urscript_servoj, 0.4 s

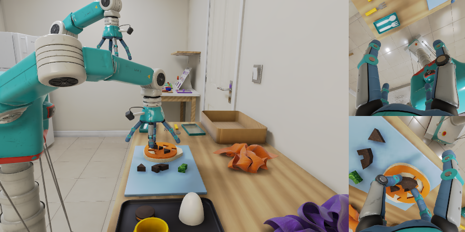R joints 110 82 -105 99 110 -78 -30, 476 -387 63, 1 0 -100, 46 89 1, 30, tips 0 -22 123, 86 0 116, 0 22 123, -87 0 116. L joints 150 11 -119 33 -18 108 -42, 416 -51 344, 0 0 -100, 0 -100 0, 126, tips 0 73 123, 73 0 123, 0 -73 123, -73 0 123. Torso joints 332. Base. Camera 229 -1073 332, 42 88 -24, 90 -43 2
servoj([1.9137, 1.4247, -1.8360, 1.7227, 1.9281, -1.3566, -0.5213]) # right
rq_move(193) # right
set_thumb([0.000, -0.022, 0.123]) # right
set_index([0.086, 0.000, 0.116]) # right
set_middle([0.000, 0.022, 0.123]) # right
set_ring([-0.087, 0.000, 0.116]) # right
servoj([2.6258, 0.1959, -2.0730, 0.5822, -0.3087, 1.8841, -0.7390]) # left
rq_move(0) # left
set_thumb([0.000, 0.073, 0.123]) # left
set_index([0.073, 0.000, 0.123]) # left
set_middle([0.000, -0.073, 0.123]) # left
set_ring([-0.073, 0.000, 0.123]) # left
set_torso([0.332])
set_base([0.000, 0.000, 0.0000])

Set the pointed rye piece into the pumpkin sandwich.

servoj([1.8843, 1.4224, -1.8419, 1.7299, 1.9115, -1.3251, -0.5038]) # right
rq_move(223) # right
set_thumb([0.000, -0.018, 0.121]) # right
set_middle([0.000, 0.016, 0.121]) # right
set_ring([-0.086, 0.000, 0.116]) # right
servoj([2.6255, 0.1954, -2.0730, 0.5813, -0.3087, 1.8846, -0.7390]) # left
set_base([0.000, 0.000, -0.0001])
